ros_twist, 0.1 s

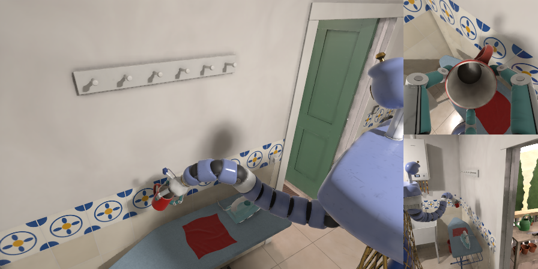R 620 536 1289, 49 48 -73, 34 -87 -34, 72, tips 0 -44 146, 38 22 146, -37 22 146. Camera -167 769 2049, 77 -42 -48, -48 -88 0

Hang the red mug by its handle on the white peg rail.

twist: {linear: {x: -0.006, y: 0.000, z: 0.247}, angular: {x: 0.45, y: -0.48, z: 0.36}}
gripper: {position: 0.057}
thumb: {thumb_x: 0.000, thumb_y: 0.000, thumb_z: 0.000}
index: {index_x: 0.000, index_y: 0.000, index_z: 0.000}
middle: {middle_x: 0.000, middle_y: 0.000, middle_z: 0.000}
